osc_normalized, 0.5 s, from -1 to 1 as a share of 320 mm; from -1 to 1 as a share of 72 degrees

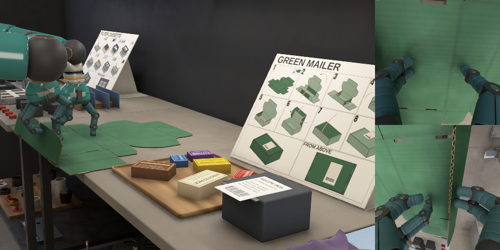R 472 25 58, 23 16 -96, -97 1 -23, 49, tips 0 -32 130, 12 36 131, -12 34 130. L 563 88 19, -1 -4 -100, 100 -1 -1, 84, tips 0 51 146, 12 -50 147, -12 -51 146. Base. Camera 46 -1297 385, 53 81 -23, 84 -55 1

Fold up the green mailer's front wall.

[0.070, -0.004, -0.034, 0.002, 0.015, 0.005, 0.49, 0.000, 0.000, 0.000, 0.000, -0.015, -0.002, 0.000, -0.003, 0.002, 0.000, 0.000, 0.000, 0.000, 0.000, 0.000, -0.48, 0.000, 0.001, -0.003, 0.000, 0.000, 0.000, 0.000, 0.000, 0.000, 0.000, 0.000, 0.000]
